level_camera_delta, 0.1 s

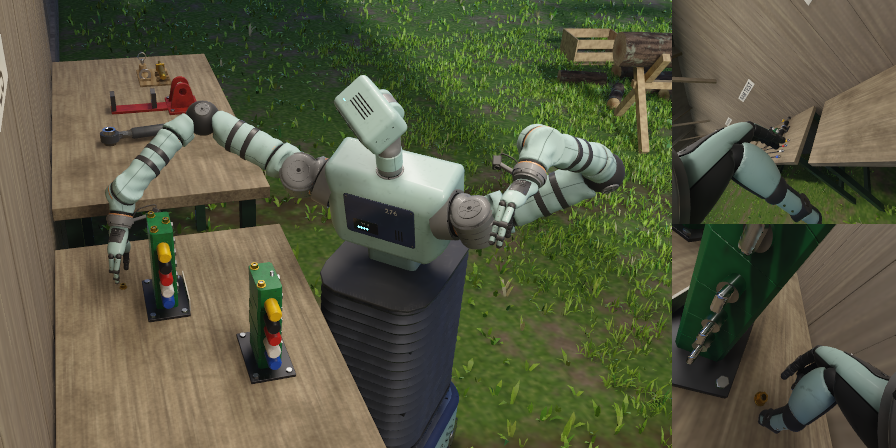R -487 1113 1617, 0 100 0, -15 0 -99, 31, tips 12 10 104, 13 69 106, 5 37 62. L 345 757 1262, -15 94 -30, 43 33 84, 81, tips 13 11 103, 20 -88 105, 5 -90 105. Base. Camera 1157, 2 51 86, 100 -4 0

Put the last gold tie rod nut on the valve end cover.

R501503499500500500493t500506500i500494500m500500500 L500500500t500500500i500498499m500500500 B500500500
